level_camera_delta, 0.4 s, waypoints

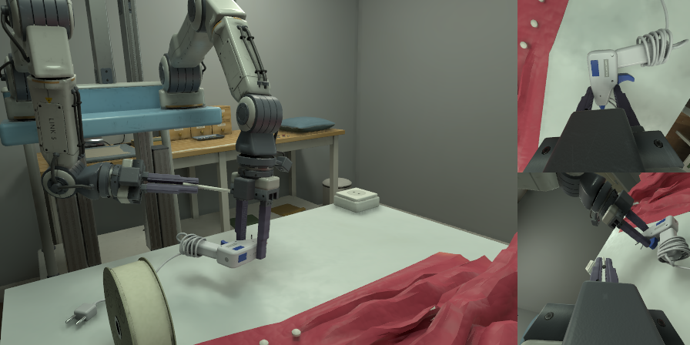R -142 199 737, 98 14 11, -6 83 -56, 5. L -27 298 646, -11 99 -7, -81 -4 59, 36. Camera 1242, -1 23 97, 100 4 0

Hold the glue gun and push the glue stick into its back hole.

R500500500500500500495 L553495540492539507490
